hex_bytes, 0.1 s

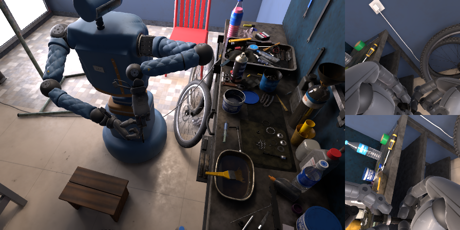R -136 791 592, 97 -4 23, 23 44 -87, 0, tips 16 36 107, 24 52 109, 6 45 63, -14 43 56. L -142 750 593, -1 100 -1, -28 0 96, 9, tips 17 -33 124, 25 -60 124, 6 -58 124, -14 -43 56. Camera 876, 0 76 65, 100 0 0

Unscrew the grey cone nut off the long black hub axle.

800800800800800800FFF80080080080080080080080080080080080080280880880480255BFFF80880E80080080080080080080080080080C
